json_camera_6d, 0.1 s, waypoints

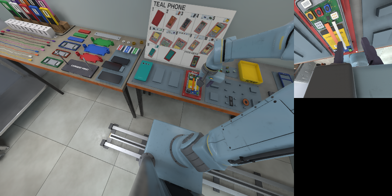R 290 -89 542, 0 46 89, 91 37 -19, 41. Base. Camera 1310, 0 -46 -89
{"arm": {"position": [0.290, -0.089, 0.542], "rotation": [0.413, -0.808, 0.420, 0.911, 0.368, -0.187], "gripper": 0.041}, "base": [0.000, 0.000, 0.000]}

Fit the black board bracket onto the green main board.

{"arm": {"position": [0.340, -0.075, 0.527], "rotation": [0.741, -0.596, 0.309, 0.671, 0.658, -0.341], "gripper": 0.064}, "base": [0.000, 0.000, 0.000]}
